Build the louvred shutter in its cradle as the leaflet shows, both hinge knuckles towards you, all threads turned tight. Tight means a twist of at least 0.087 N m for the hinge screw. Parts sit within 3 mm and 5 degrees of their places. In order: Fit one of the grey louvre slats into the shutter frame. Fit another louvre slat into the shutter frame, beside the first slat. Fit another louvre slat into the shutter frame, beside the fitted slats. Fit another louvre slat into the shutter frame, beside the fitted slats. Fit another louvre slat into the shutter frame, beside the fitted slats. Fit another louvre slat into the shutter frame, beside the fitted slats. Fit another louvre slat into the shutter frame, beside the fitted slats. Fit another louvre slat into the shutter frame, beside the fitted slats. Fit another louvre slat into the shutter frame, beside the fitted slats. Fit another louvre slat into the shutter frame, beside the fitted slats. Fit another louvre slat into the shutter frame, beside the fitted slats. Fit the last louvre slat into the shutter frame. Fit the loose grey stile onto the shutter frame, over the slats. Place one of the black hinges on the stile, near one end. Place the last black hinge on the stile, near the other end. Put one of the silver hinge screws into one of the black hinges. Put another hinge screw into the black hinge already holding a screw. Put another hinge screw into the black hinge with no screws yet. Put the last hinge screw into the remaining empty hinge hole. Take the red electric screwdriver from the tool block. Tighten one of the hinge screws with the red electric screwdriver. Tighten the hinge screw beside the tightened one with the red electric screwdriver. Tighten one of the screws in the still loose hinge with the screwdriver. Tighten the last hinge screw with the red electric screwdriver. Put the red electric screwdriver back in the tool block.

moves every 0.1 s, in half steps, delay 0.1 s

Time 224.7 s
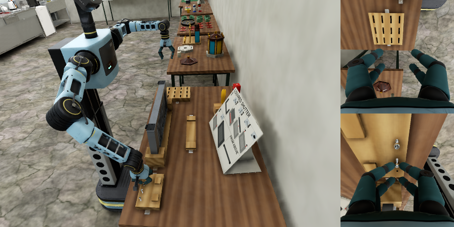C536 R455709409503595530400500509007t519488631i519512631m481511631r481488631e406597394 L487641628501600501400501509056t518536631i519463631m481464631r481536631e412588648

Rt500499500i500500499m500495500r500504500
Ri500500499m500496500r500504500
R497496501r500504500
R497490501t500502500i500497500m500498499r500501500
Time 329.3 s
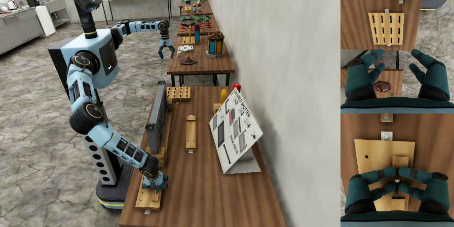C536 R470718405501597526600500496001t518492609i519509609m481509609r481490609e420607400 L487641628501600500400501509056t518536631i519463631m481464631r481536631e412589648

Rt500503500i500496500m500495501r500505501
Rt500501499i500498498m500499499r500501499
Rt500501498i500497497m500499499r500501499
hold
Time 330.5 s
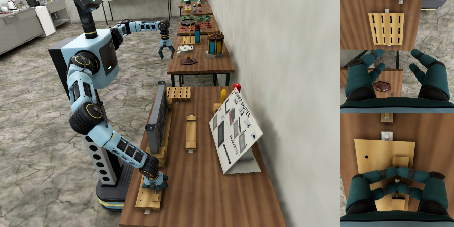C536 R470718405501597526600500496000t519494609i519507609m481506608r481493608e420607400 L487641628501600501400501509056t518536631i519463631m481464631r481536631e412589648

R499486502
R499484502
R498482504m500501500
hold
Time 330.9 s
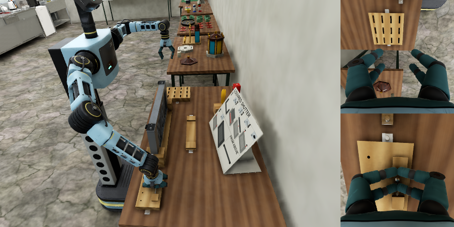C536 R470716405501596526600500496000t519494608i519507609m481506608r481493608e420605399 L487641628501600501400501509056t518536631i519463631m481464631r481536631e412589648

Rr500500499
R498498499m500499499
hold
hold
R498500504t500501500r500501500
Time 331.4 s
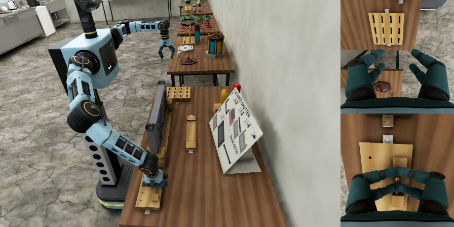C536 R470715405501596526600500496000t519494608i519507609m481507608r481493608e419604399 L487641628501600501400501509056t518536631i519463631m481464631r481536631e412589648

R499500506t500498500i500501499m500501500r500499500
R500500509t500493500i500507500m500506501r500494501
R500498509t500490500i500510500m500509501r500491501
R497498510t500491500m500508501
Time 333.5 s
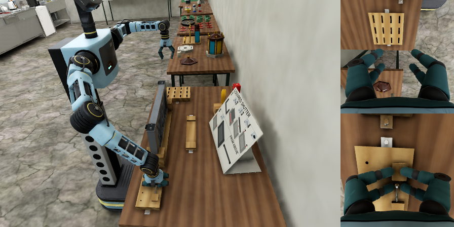C536 R470718408501597525600500496008t519488609i519512609m481513608r481487608e421606400 L487641628501600500400501509056t518536631i519463631m481464631r481536631e412589648

R497500501t500505500i500495500m500496501r500504501
Rt500505500i500495500m500496500r500504500
Rt500504500i500495500m500501500r500500501
Rt500500499i500499499m500499499r500501499
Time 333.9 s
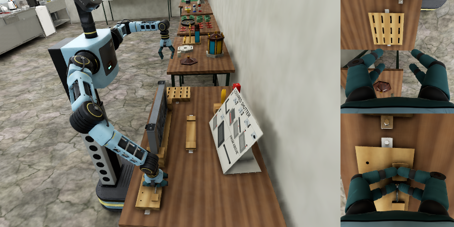C536 R470718408501597525600500496000t519493609i519507609m481510609r481490609e420606400 L487641628501600500400501509056t518536631i519463631m481464631r481536631e412589648

Ri500499498m500498499r500502499
hold
Rt500501499i500498498m500497499r500502499
Ri500498498m500497498r500503498
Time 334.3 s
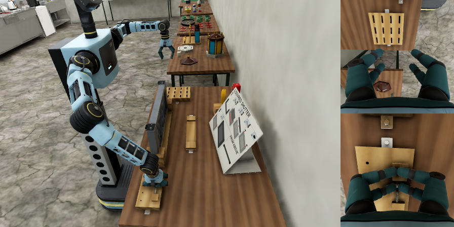C536 R470718408501597525600500496000t519493608i519507608m481509608r481491608e420606400 L487641628501600501400501509056t518536631i519463631m481464631r481536631e412589648

hold
Rt500501500i500500499m500499499r500501499
Rt501500500m500499500r500501500
Rt501500500
Rt499500500i500499500
Rt499501499i500497498m500497498r500503498
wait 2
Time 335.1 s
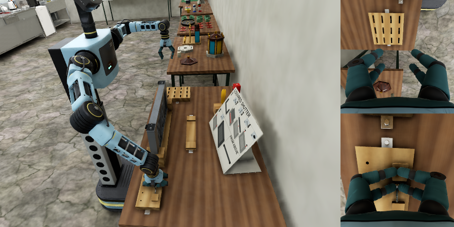C536 R470718408501597525600500496000t518493608i519507608m481509608r481491608e420606400 L487641628501600500400501509056t518536631i519463631m481464631r481536631e412589648

Rt501500500i500500501m500499500r500501500
R497496501i500500501
R499492502i500499500
R499488502i500500499
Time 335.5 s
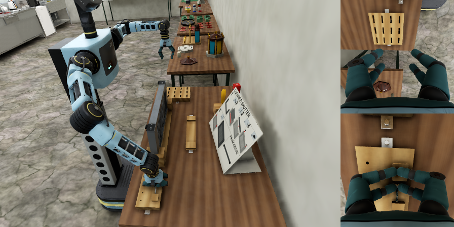C536 R470718408501597525600500496000t519493608i519507608m481509608r481491608e420606400 L487641628501600501400501509056t518536631i519463631m481464631r481536631e412589648

R498486504t499501499i500498498m500497498r500503498
R498484504t499502499i500497498
R499484502m500498499r500502499
Rt500501500i500499500m500500501r500500501
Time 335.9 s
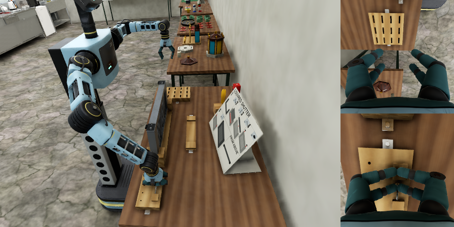C536 R470715408501597525600500496000t518493608i519506607m481507607r481493607e419604399 L487641628501600501400501509056t518536631i519463631m481464631r481536631e412589648

hold
hold
hold
Rr500501500
R497500501e489514499
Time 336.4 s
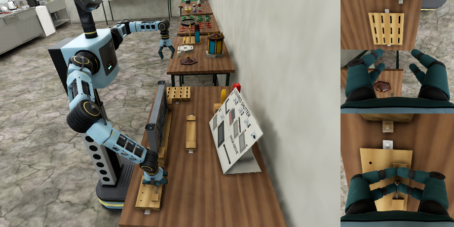C536 R470715408501597526600500496000t518493608i519507608m481507608r481492608e419604398 L487641628501600501400501509056t518536631i519463631m481464631r481536631e412589648

Re480522499
Re476528499
R498498499500500500500e475528501
Re474528503
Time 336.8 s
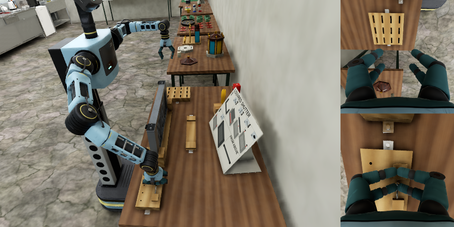C536 R470715408501597526600500496000t518493608i519507608m481508608r481493608e416606398 L487641628501600501400501509056t518536631i519463631m481464631r481536631e412589648

Re476530504
Re475530506
Re474532508
Re476532508
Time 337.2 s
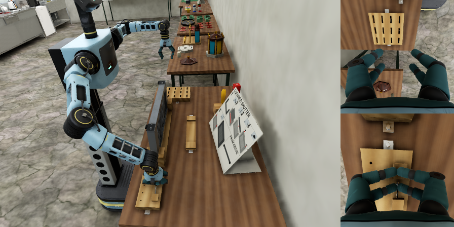C536 R470715408501597526600500496000t518493608i519507608m481508608r481493608e411612399 L487641628501600500400501509056t518536631i519463631m481464631r481536631e412589648

Re477534511
Re476538513
Re474542516
Re474544521
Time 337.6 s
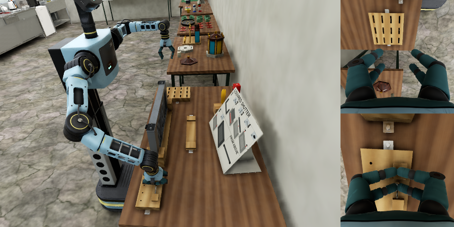C536 R470715408501597526600500496000t518493608i519507608m481508608r481493608e408617401 L487641628501600501400501509056t518536631i519463631m481464631r481536631e412589648

R501500503e474550527
R504498497489498499500t500499500i500501500m500501500r500499500e467578551
R499498479476498499500t500495501i500505501m500505501r500495501e462590566
R495498464464500501500t500492501i500508501m500508501r500492501e463588573
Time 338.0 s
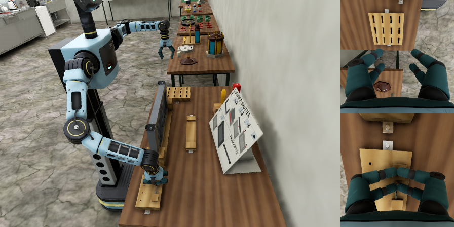C536 R470715409501597524600500498000t518492608i519507608m481508608r481492608e403625405 L487641628501600501400501509056t518536631i519463631m481464631r481536631e412589648

R491498458457502502500t500492501i500508501r500492501e474570567
R497498461455500501500t500495500r500495500e485556559
R499496462455500501500i500503500e492544554
R500496462455498501500m500501500e495538551
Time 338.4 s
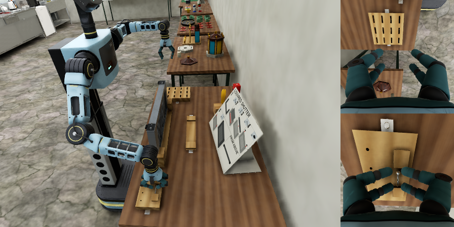C536 R469715401500600501600500497015t518484609i519515609m481515609r481484609e397638417 L487641628501600501400501509056t518536631i519463631m481464631r481536631e412589648

R500496462455498501500e499534548
R502502472464498501500e502526537
R502510486e504516524
R504514497
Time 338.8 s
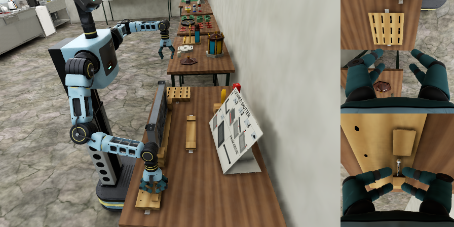C536 R469715394499597477600500498016t518484609i519516609m481516609r481484609e397645425 L487641628501600500400501509056t518536631i519463631m481464631r481536631e413589648

R503516499
R502514501
R500512500
hold
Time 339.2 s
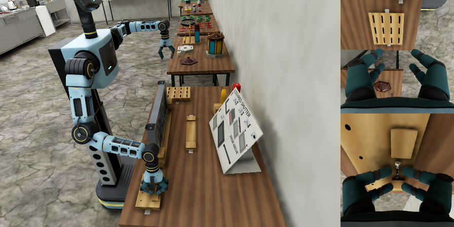C536 R469718394499597476600500498016t518484609i519516609m481516609r481484609e398645426 L487641628501600501400501509056t518536631i519463631m481464631r481536631e413589648

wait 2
Rt500502500i500498500m500497500r500502500
R501502498t500505500i500495500m500495500r500505500
Rm500495500
Rt500505500i500495500m500495500r500505500
